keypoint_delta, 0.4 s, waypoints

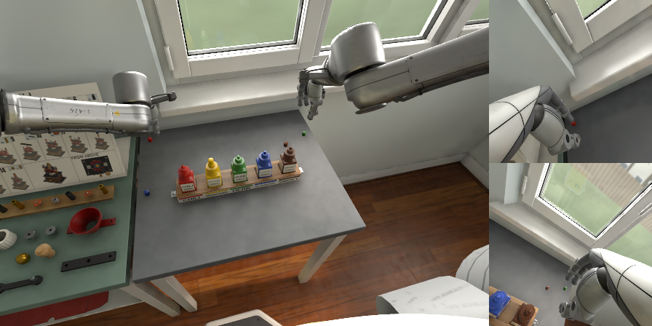R 168 411 519, 0 100 0, -11 0 99, 41, tips 14 22 134, 26 79 135, 7 80 135, -11 43 71. L -291 539 584, 1 100 -2, 42 -2 -91, 13, tips 15 -30 134, 17 -71 135, 7 -48 80, -11 -43 71. Base. Head -13 51. Camera 662, 0 78 63, 100 0 0

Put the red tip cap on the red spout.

R500500500500500496499500505t500500500i500500500m500500500r500500499 L440551546501501500493500507t500499500i500501500m500501501r500500500 B500500500
